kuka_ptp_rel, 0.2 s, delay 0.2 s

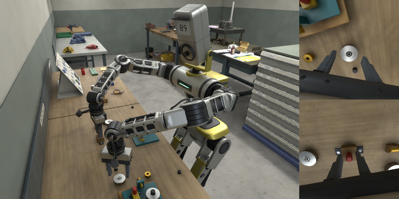R joints 105 20 -123 71 -66 70 -138, 543 -140 47, 0 0 -100, 0 -100 0, 32. L joints 104 23 -122 67 113 -72 90, 556 172 46, 0 0 -100, 80 -61 0, 64. Torso joints 378. Base. Camera 745 778 690, -43 -78 -44, -87 49 0

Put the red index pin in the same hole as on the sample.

R: PTP_REL {A1 -0.23, A2 -0.21, A3 0.20, A4 -0.73, A5 0.42, A6 0.56, A7 -0.54}
R: GRIP(0.4)
